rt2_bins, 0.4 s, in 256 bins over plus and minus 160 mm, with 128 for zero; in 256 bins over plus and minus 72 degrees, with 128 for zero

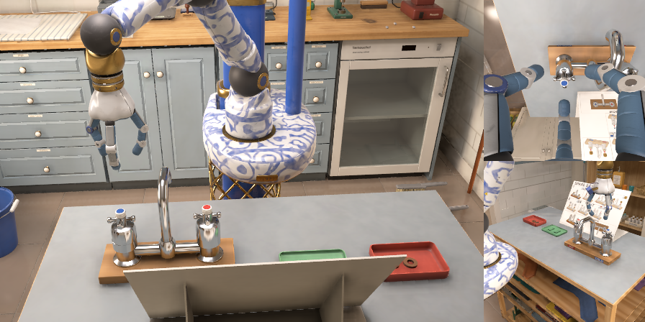R 476 -304 1093, 1 0 -100, 50 86 0, 60, tips 0 -38 146, 33 19 147, -33 19 147. Base. Camera 1412 -102 1616, -86 5 -51, 6 100 -1

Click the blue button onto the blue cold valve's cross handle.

0 124 128 128 128 128 128 147 128 128 128 128 128 128 128 128 128 128 128 128
